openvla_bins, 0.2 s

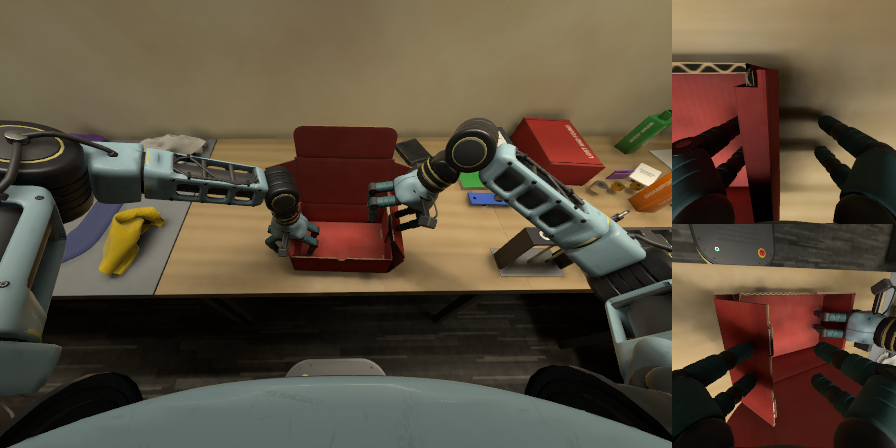R 104 -14 531, -46 48 74, -89 -28 -37, 57, tips 19 -36 119, 19 36 119, -19 36 119, -19 -37 119. L -110 56 650, -1 56 83, -100 -4 2, 68, tips 19 42 127, 19 -42 127, -19 -42 127, -19 42 127. Base. Head -1 56. Camera 584, 0 -56 -83

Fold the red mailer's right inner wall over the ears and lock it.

163 130 129 128 123 132 131 128 128 128 128 128 128 128 128 128 128 128 128 128 128 128 128 128 128 168 128 128 128 128 128 128 128 128 128 128 128 128 128 128 128 128 128
